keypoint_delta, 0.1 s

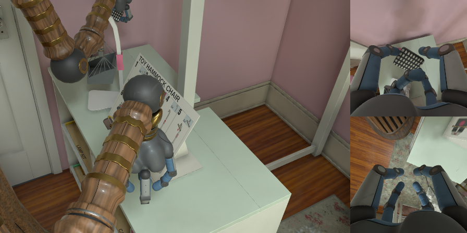R -42 745 606, -1 100 0, 99 1 13, 43, tips 0 -31 178, 31 0 179, 0 31 179, -31 0 179. L -224 719 1504, -16 80 58, 54 -42 73, 4, tips 0 49 179, 46 0 179, 0 26 113, -46 0 180. Base. Camera 1038, 3 65 76, 100 -5 0

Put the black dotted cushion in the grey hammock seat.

R500500500504500500496500499t500500500i500500500m500499500r501500500 L446498499507492508510490517t500500500i491500497m500500500r509501497 B500500500
